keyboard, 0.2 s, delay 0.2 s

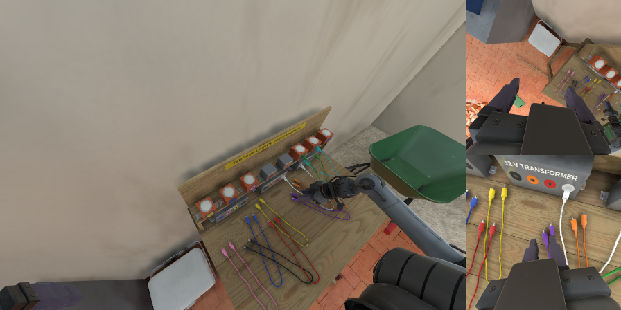R 354 741 322, -39 89 24, 52 -1 86, 25. L -265 302 -67, 0 100 1, 53 0 85, 94. Base. Camera 826, 0 79 62, 100 0 0

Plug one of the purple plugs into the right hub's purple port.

R> a1 f25 w2 x5
